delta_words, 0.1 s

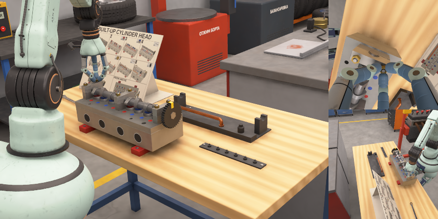R -281 489 1542, 0 100 0, 77 0 64, 9, tips 0 -12 147, 11 6 146, -11 7 146. Base. Camera 655, -2 38 92, 100 6 0

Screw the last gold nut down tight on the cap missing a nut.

R right 0 cw 30 close 9t500504498i497497499m504497498 B500500500
